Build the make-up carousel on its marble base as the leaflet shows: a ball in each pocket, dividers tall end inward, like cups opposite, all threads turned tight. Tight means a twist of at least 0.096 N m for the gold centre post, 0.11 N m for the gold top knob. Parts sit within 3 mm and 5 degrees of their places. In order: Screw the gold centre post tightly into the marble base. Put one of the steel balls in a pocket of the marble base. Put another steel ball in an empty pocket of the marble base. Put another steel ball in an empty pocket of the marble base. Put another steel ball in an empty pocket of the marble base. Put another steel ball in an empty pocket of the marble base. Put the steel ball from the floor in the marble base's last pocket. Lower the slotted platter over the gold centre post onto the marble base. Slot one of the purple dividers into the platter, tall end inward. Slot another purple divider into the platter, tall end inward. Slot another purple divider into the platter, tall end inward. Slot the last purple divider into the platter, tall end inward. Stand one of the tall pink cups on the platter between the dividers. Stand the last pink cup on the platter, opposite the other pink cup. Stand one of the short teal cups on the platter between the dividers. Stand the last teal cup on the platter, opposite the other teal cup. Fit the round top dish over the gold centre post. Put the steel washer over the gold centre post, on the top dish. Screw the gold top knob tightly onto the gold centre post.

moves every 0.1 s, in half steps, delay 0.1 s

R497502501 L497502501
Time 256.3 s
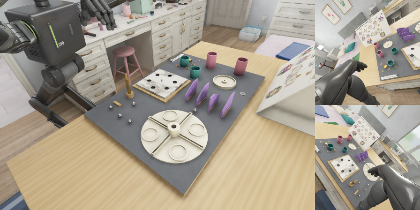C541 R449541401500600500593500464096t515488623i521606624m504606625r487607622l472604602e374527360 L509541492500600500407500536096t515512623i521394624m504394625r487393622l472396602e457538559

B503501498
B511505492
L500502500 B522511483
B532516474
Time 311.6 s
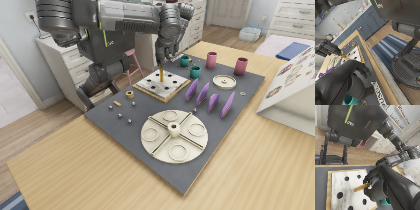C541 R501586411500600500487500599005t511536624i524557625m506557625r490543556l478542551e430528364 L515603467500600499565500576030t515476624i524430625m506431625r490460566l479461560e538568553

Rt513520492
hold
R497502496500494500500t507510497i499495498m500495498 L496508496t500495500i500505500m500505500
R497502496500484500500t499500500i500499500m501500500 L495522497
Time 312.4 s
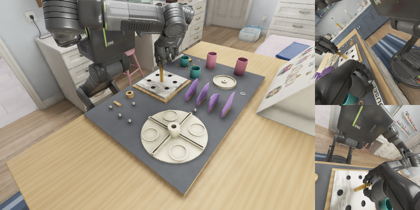C541 R502586411500600500471500596010t510534624i524560625m506558626r490543556l478542551e433529365 L515608467501600500565500576017t515469624i524437626m506438625r490460566l479461560e538569553

R495496497500478500500t502492500i500509499m500510499r500500503l500499503 Lt500496500i500506500m500505500
R494482495500488500500t503491500i500510499m500512499r500499504 Lt500495500i500506500m500505500
R478472485500492500500i500507500m500509500r500498507l501498506 Lt500499500i500503500m500501500
R454468466500488500500t503496500m500503500l500499503 Lt500495498i499502498m500502498
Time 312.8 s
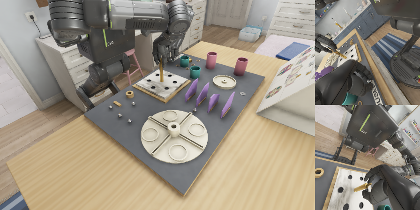C541 R501584411500600500459500591027t513527624i524568625m506568625r490542559l478541553e436529367 L515608467501600500565500576010t515467625i524442626m506442626r490460566l479461560e537569554

R428484447500480500500r500500504 Lt501490497i499504498m500504498r500500497l500500498
R411510431500470500500m500499500r500500502l500500502 Lt501487495i498505497m500505497l500500497
R402534427500462500500r500500502 L495496491502500501500t501488496r500500497
R400544426500458500500e481506488 L496486485502498501500i499506498m500506497r500500497l501500497
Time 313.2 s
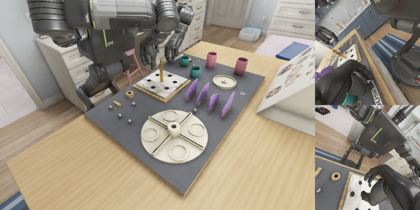C541 R490581402500600500448500585030t515524624i524569625m506570625r490541564l478540556e426529362 L515608467501600500565500576008t515466624i524442625m506442625r490460564l479461558e537569554

R402546427499456502500r500500502l500500502 L494476468500490500500i499507498m500506498r500500497
R402544427499456502500 L490468444500476500500l501499498
R403544425499456502500 L486466420500462500500r500500497l500500498
R403544425500460500500l501499501 L486470402502450501500
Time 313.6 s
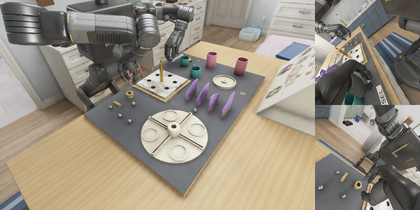C541 R471589389500600500425500566030t515524624i524569625m506569625r490541566l478540559e413533355 L515604462500600500559500581008t516465624i524443625m506443625r490460561l479461555e540569548

R411546431500466500500 L485472395500442500500r500499497l500500498
R424546442499472502500r500499500e486502497 L487472395500438500500
R445542457499480502500e506500501 L486476397500440500500
R468534475 L487486395500444500500r499499499l500499499
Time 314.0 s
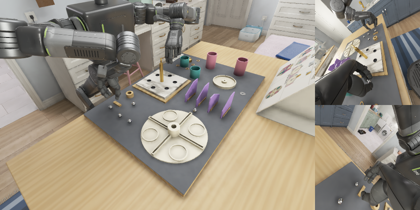C541 R452599375500600500411500545030t515524624i524569625m506569625r490540566l479539560e399538351 L513597440500600501520499598008t515466624i524443625m506443625r490460558l479460553e546569528

R486524488 L489506405498454499500
R494514495 L491536428498470499500e497516487
L494552459500486500500r500499499l500499499
L495548482500494500500
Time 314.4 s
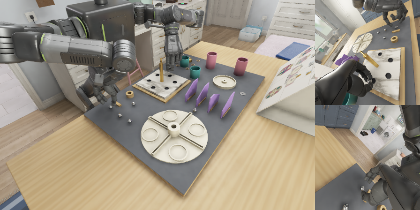C541 R449603372500600500410500543030t515524624i524569625m506569625r490540566l479539560e396540350 L511598425500600500495500600008t515466624i524443625m506443625r490459557l478460552e547568508

L496530494
L496514498r500498499
L496506498
hold
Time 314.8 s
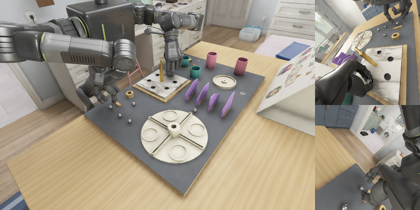C541 R449602373500600500410500543030t515524624i524569625m506569625r490540566l479539560e396540350 L511604423500600500492500600008t515466624i524443625m506443625r490458556l478459551e546571507

hold
hold
hold
R499502497
R500502496
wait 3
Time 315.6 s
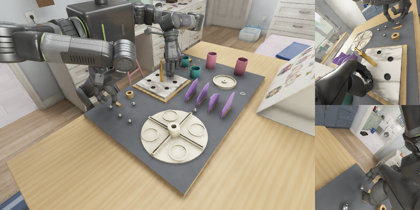C541 R450602372500600500410500543030t515524624i524569625m506569625r490540566l479539560e396540350 L511604423500600500492500600008t515466624i524443625m506443625r490457556l478459551e546571507

R499516497t500504500i500495500m500495500 Lt500494498i499503499m500503498
R499528497 L496502498t500501500i500501500m500501500
R500534496i500495500m500495500 Li500499500m500499500
R500528496t500503500i500495500m500495500 L497498496t500501500i500498500m500498500
R499518497t500503500i500495500m500495500 L502488496t500501500i500497500m500497500
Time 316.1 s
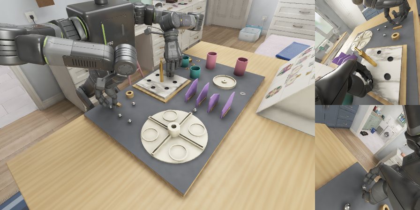C541 R450606372500600500410500543022t515527624i524565625m506565625r490540566l479539560e397542350 L511604423500600500492500600010t515467624i524442625m507442625r490457556l478459551e546571507

Ri500495500m500495500 L511474492500498500500t500502500i500497500m500497500
Rt500503500i500495500m500495500 L537462485500490500500t500507500i500492500m500492500r500502504l500500502
Rt500503500i500495500m500495500 L564458474500480500500t500505500r500501503l500501503
Rt500503500i500495500m500495500 L593464466500468500500r500502507l501502506
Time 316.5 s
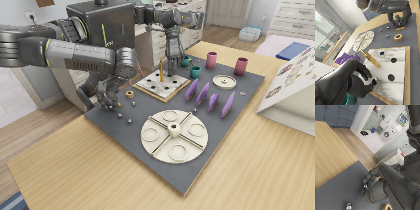C541 R450608372500600500410500543014t515530624i524559625m506559625r490540566l479539560e397543350 L513601422500600500491500600015t515469624i524439625m507439625r490457556l478459551e547569506

Rt500499500i499494500m500497500 L609474460500460500500r500500504
Rt500503499i499498499m500499499r500500499 L614478458500456500500r500500504l500500503e504486533
R499502497t501508498i499497498m500497498r500501498l500501498 L614480458500454500500r500500502l500500502e504484524
R501490498t501514496i499497497m500496497r500500497l501500497 L613478458499452497500r500500502l500500502
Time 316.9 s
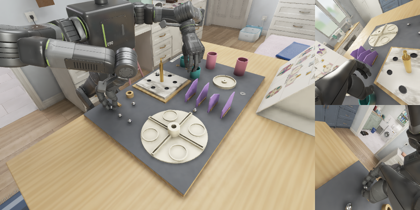C541 R450608372500600500410500543010t515530624i524555626m506556626r490540566l479539560e397543350 L534593415500600501465499594026t515473624i524433625m507433625r490458563l479461557e547565504

R504476504500498500500t501512497i499496498r500500497 L613480460501452498500l501501502
R520462523500484500500i499495498m500495498r500500497l501500497 L614480458501454498500r500501501
R535460542500468500500i498494498r500500497 L612482459498458499500r500501501
R552466562500452500500r500500497l500500497e625440540 L600488465499466497500
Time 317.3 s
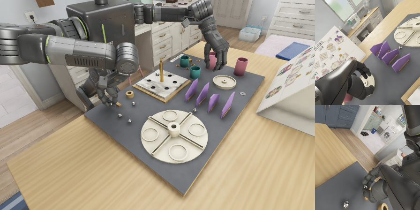C541 R452604374500600500408500540008t515533624i524556625m507556625r490540563l479539557e399541350 L557589407500600501438499578026t515474624i524433625m507433625r490459565l479461559e545561496

R560476572500442500500r500500497l500500498e646430557 L584496470499474497500r500501501e499494497
R564484574500434500500e652424575 L555508478499486497500
R560488572501430498500r500501497l500501498e645434585 L531514486499494497500
R558490571501430498500e639440598
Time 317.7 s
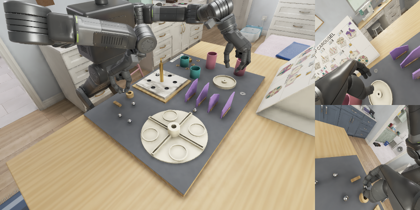C541 R462599385499600500400500509008t515533624i524556625m507556625r490540560l479539554e417530357 L574587402500600501425499566026t515474624i524433625m507433625r490460566l479461559e543558488

R559490570501428498500e629454600 L500506496
R558490567500428500500r499501499l500501499
R557490569500430500500
R561488570500430500500
